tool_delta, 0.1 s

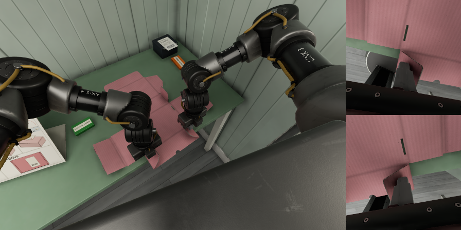R 76 639 342, 0 100 1, 81 -1 59, 0. L -98 638 217, -1 100 0, 81 1 58, 0. Base. Head -20 58. Camera 687, 0 85 53, 100 0 0

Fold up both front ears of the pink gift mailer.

R502484525501499500500 L503517527499500500500 B500500500 E501500
